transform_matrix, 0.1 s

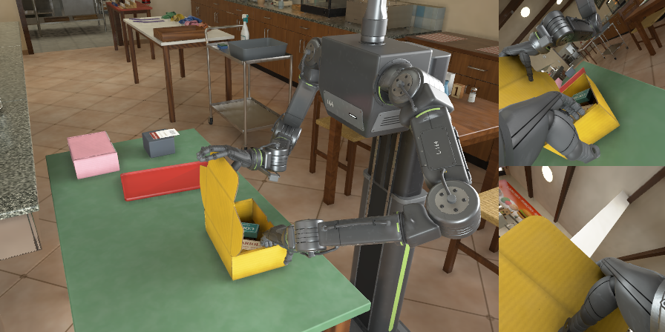R 512 -14 260, 89 2 -45, 45 2 89, 81, tips 12 -12 103, 18 89 104, 3 90 105, -11 90 102, -24 91 84. L 388 166 84, 3 -25 -97, -10 96 -25, 53, tips 13 -7 105, 18 -72 105, 3 -73 105, -10 -73 102, -23 -75 92. Base. Camera 790 956 796, -33 -82 -46, -93 37 0
right matrix: -0.024 0.450 0.893 0.512 1.000 0.017 0.018 -0.014 -0.007 0.893 -0.451 0.260; gripper: 0.081; thumb: 0.012 -0.012 0.103; index: 0.018 0.089 0.104; middle: 0.003 0.090 0.105; ring: -0.011 0.090 0.102; little: -0.024 0.091 0.084
left matrix: -0.994 -0.103 0.029 0.388 -0.107 0.962 -0.250 0.166 -0.002 -0.251 -0.968 0.084; gripper: 0.053; thumb: 0.013 -0.007 0.105; index: 0.018 -0.072 0.105; middle: 0.003 -0.073 0.105; ring: -0.010 -0.073 0.102; little: -0.023 -0.075 0.092
base: 0.000 0.000 0.000

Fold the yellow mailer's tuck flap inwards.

right matrix: -0.102 0.413 0.905 0.492 0.995 0.044 0.092 -0.010 -0.002 0.909 -0.416 0.227; thumb: 0.012 -0.010 0.104; index: 0.018 0.090 0.104; middle: 0.003 0.089 0.105; little: -0.024 0.088 0.086
left matrix: -0.995 -0.101 0.022 0.387 -0.104 0.964 -0.243 0.166 0.003 -0.244 -0.970 0.082; gripper: 0.052; thumb: 0.013 -0.007 0.104; middle: 0.004 -0.072 0.106; ring: -0.011 -0.072 0.102
